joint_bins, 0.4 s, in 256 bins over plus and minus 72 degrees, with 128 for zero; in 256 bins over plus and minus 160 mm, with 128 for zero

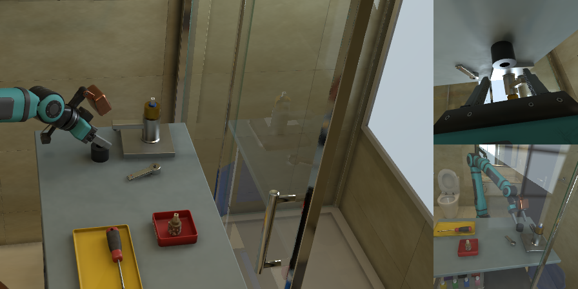R joints -42 -21 130 -12 26 15, 464 331 924, 60 41 -69, -57 82 0, 72. Base. Camera 644 -1308 2104, 7 81 -58, 99 -2 11

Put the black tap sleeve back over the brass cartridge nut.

129 127 129 132 126 123 167 128 128 128
